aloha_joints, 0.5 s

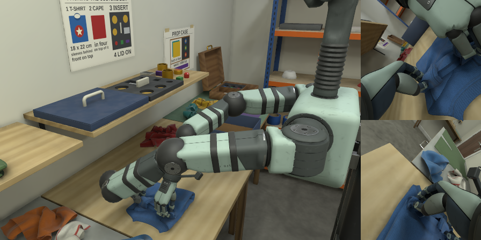R joints 86 -20 70 53 46 -10 -91, 443 206 38, -4 -18 -98, 16 97 -19, 3, tips 13 35 103, 18 49 105, 4 50 104, -11 46 102. L joints 89 24 13 44 -53 -47 -68, 572 199 38, 1 -19 -98, -10 98 -19, 2, tips 13 -35 103, 17 -50 105, 4 -50 104, -11 -47 103. Torso joints 750. Base. Camera 38 841 693, 45 -80 -39, -87 -49 0
[1.545, 0.419, 0.233, 0.771, -0.918, -0.825, -1.180, 0.03, 0.013, -0.035, 0.103, 0.017, -0.050, 0.105, 0.004, -0.050, 0.104, -0.011, -0.047, 0.103, 1.507, -0.355, 1.219, 0.932, 0.801, -0.175, -1.583, 0.03, 0.013, 0.035, 0.103, 0.018, 0.049, 0.105, 0.004, 0.050, 0.104, -0.011, 0.046, 0.102, 0.750, 0.000, 0.000, 0.000]

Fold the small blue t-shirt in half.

[1.572, 0.401, 0.186, 0.810, -0.913, -0.788, -1.184, 0.00, 0.014, -0.046, 0.098, 0.017, -0.042, 0.102, 0.004, -0.048, 0.103, -0.011, -0.047, 0.102, 1.501, -0.320, 1.231, 0.992, 0.781, -0.139, -1.572, 0.00, 0.014, 0.045, 0.098, 0.017, 0.042, 0.101, 0.004, 0.048, 0.103, -0.011, 0.047, 0.103, 0.750, 0.000, 0.000, 0.000]
